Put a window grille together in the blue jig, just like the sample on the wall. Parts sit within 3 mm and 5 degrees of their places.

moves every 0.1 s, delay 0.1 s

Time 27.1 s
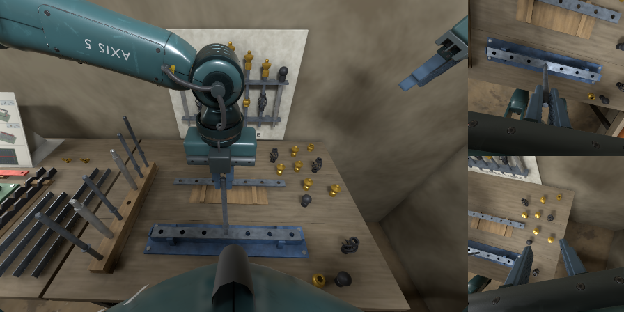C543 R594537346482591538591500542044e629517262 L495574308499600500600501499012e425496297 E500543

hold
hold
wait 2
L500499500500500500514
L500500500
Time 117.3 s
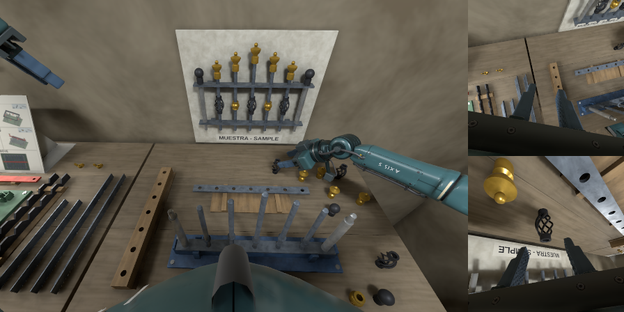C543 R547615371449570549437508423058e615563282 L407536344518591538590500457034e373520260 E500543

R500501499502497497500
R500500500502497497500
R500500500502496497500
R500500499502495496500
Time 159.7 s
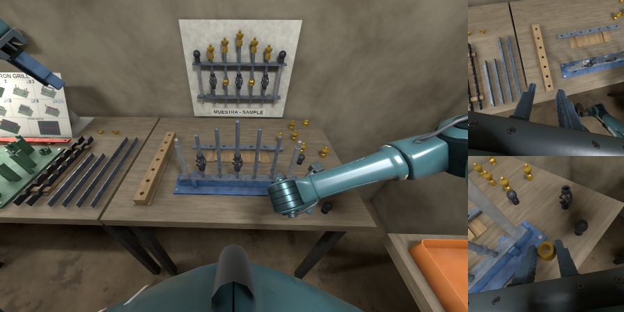C543 R548612335544570556578500438030e591541305 L407537344518591538590500457034e373519260 E500543

R457466510500490500500e474481511 Le500499500
R456466510500490500500e473480510
R456466509500489500500e473480508
R457466509500489500500
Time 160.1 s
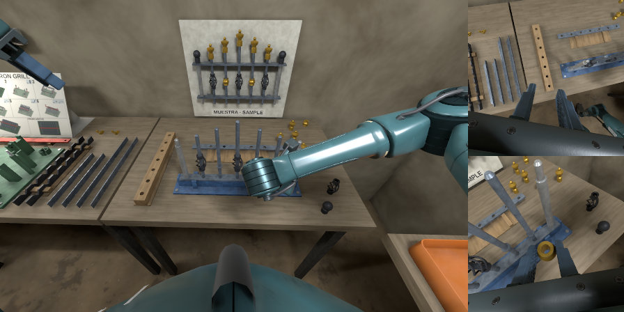C543 R530597339535570562587500451030e580533309 L407537344518591538590500457034e373519260 E500543

R456465509500489500500
R456466509500490500500
R456467509500490500500
R456466509501489500500
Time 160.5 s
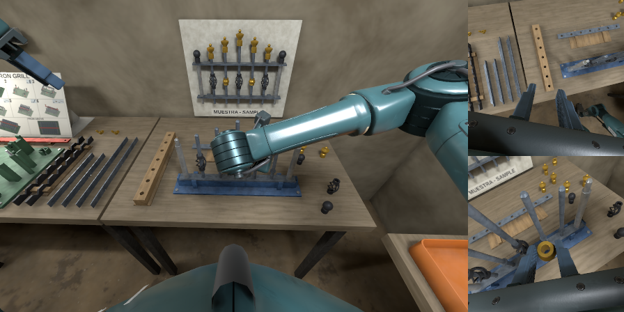C543 R511583343526570567593499464030e569526311 L407537344518591538590500457034e373519260 E500543

R457466509501489501500
R458466509500489501500e476481498
R462470508500490500500
R467475506500492500500
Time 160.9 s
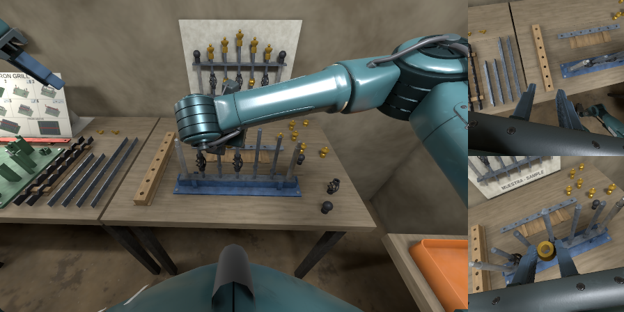C543 R494569346515570570598500479030e559519310 L407537344518591538590500457034e373519260 E500543

R476482504500494500500
R485488503
R493494502501498501500
hold
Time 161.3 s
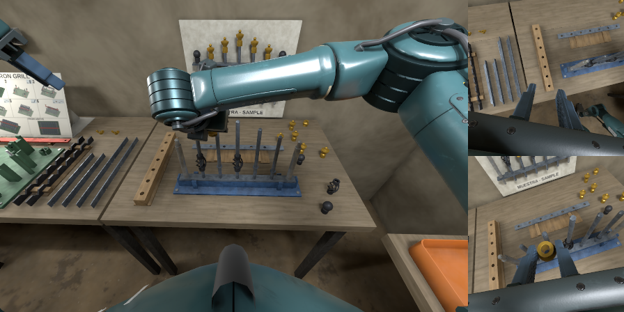C543 R487564348511570571599500485030e555517310 L407537344518591538590500457034e373520260 E500543

hold
hold
hold
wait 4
R501499507
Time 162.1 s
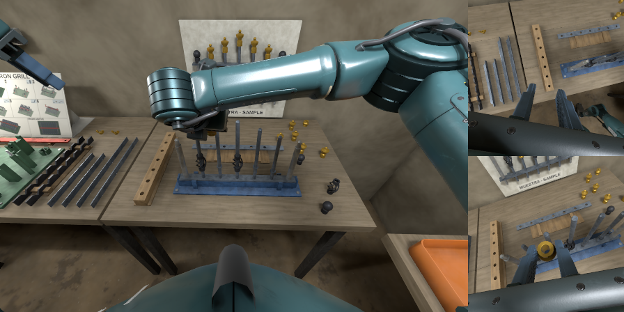C543 R487564348510569571599501486030e555517310 L407537344518591538590500457034e373520260 E500543

R503499514
R504499521
R504500523
R503504519
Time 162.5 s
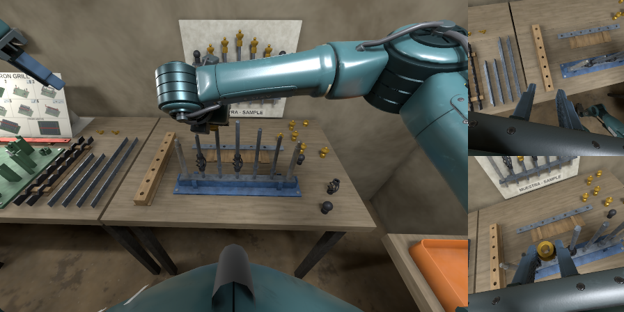C543 R488564355510569571599500485030e556518310 L407537344518591538590500457034e373519260 E500543

R502507512
R502505506
hold
R500500500
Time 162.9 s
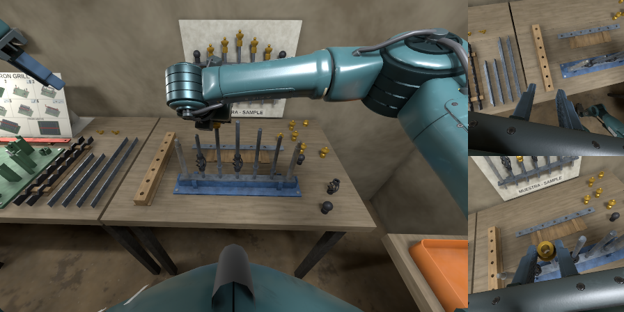C543 R489566359510569571599500485030e556519311 L407537344518591538590500457034e373519260 E500543

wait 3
R500500500
R499502500
R499504500
R499505500
R500504500
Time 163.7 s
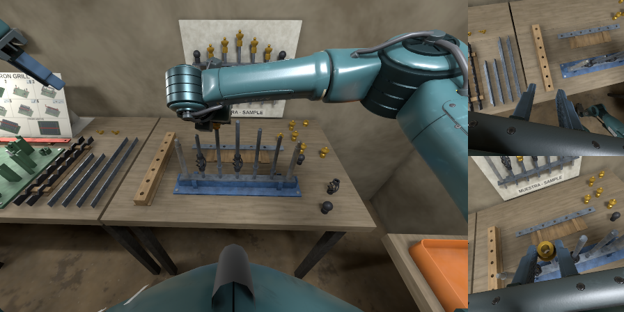C543 R488567359510569571599500485030e556520311 L407537344518591538590500457034e373520260 E500543

R500504499
R500504499
R500505500
hold
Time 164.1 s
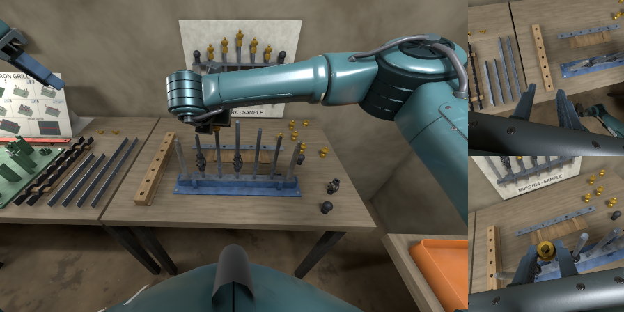C543 R488569359510569571599501485030e556521311 L407537344518591538590500457034e373519260 E500543

hold
R500500500
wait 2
R500508500
R500518500
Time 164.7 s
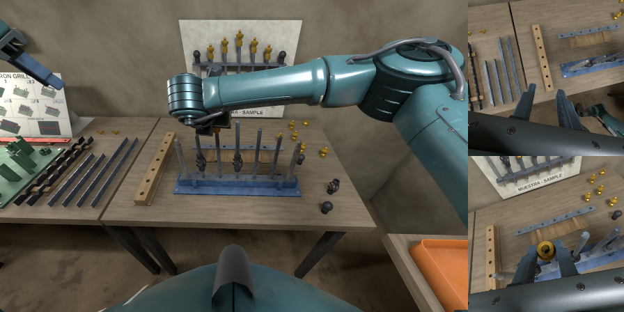C543 R488570359510569571599501485030e556522311 L407537344518591538590500457034e373519260 E500543

R500529500
R500535500
R500540499
R500542499
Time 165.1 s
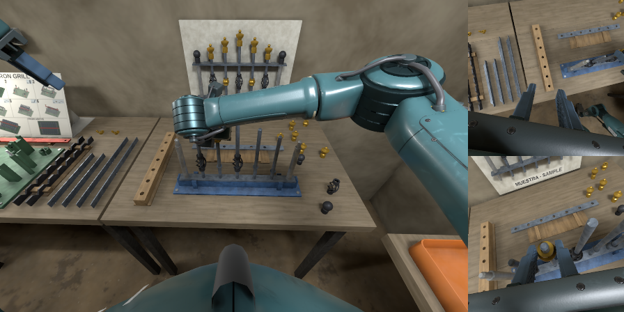C543 R488582359510569571599500485030e555530312 L407537344518591538590500457034e373519260 E500543

R500542500e493519501
R500540500e494519501
R500532500
R500525499
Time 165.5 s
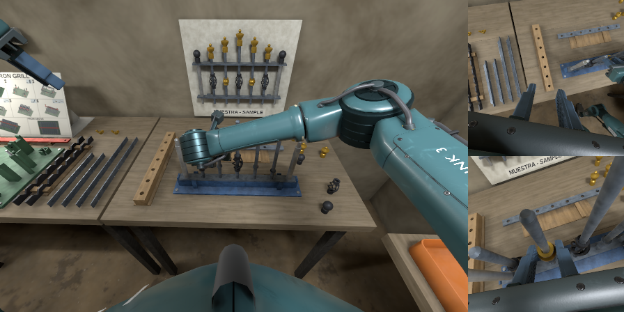C543 R488600359510570571599500485030e552538312 L407537344518590538590500457034e373519260 E500543

R500517500
R500512500
hold
hold
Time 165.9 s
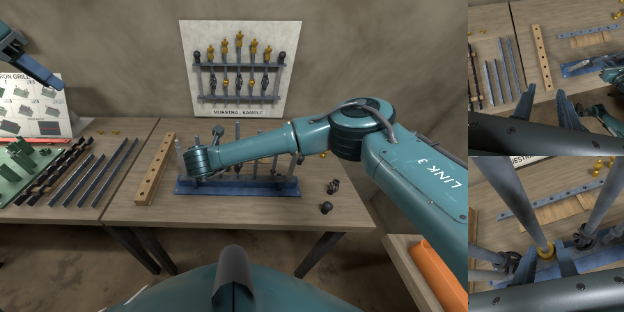C543 R488607359510569571599500485030e552542312 L407538344518591538590500457034e373520260 E500543

hold
hold
R500502500500500500510
hold
